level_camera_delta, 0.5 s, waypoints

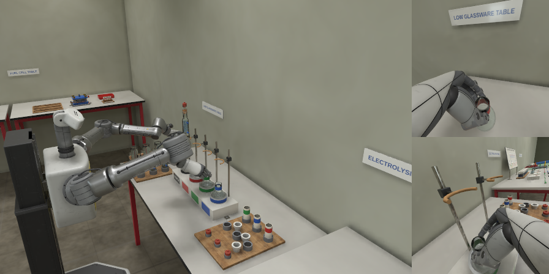R -16 773 1513, 47 71 53, 75 0 -66, 22, tips 14 24 134, 16 74 135, 7 49 67, -11 46 60. L -165 796 1975, 44 87 -24, -48 0 -87, 28, tips 15 -27 134, 26 -72 135, 6 -71 135, -11 -47 60. Base. Camera 924, -1 35 94, 100 2 0

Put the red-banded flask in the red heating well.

R500460462500507500521t498486500i500517500m500499512r500498511 L473463382500481500484t501482495i499509497m500508497r500500500 B500500500
